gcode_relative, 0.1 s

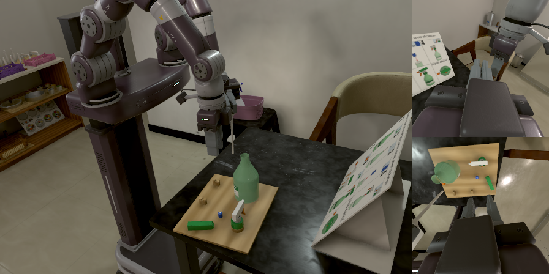R 476 -186 1023, -1 -1 -100, 24 -97 0, 28. L 470 -80 1093, 69 -72 -13, -72 -69 -1, 6. Base. Camera 909 -806 1488, -52 70 -49, 83 55 -10

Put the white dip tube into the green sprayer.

T1 G91 G1 X0.4 Y0.3 Z-0.1
T2 G91 G1 X3.9 Y7.3 Z2.4 A-1.4 B-0.8 C0.0 S0.1
